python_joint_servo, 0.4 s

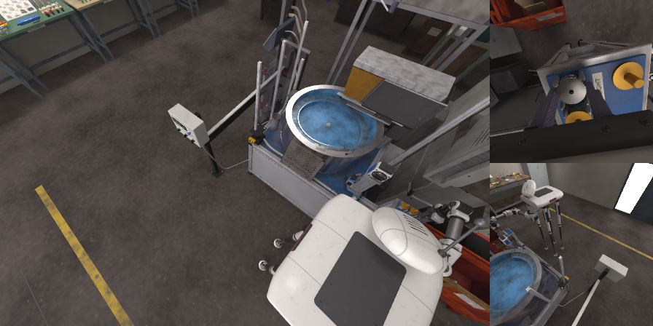R joints 76 94 -87 81 -87 94 -87, 721 -345 58, -1 -1 -100, -100 -4 1, 45. Torso joints 660. Base. Camera -214 325 1235, 34 33 -88, 68 -73 -1
arm.servo_j([1.327, 1.632, -1.522, 1.414, -1.525, 1.635, -1.524])
arm.gripper.move(0.045)
torso.move(0.660)
base.move(0.000, 0.000, 0.000)

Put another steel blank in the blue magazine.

arm.servo_j([1.327, 1.631, -1.523, 1.413, -1.525, 1.634, -1.525])
arm.gripper.move(0.060)
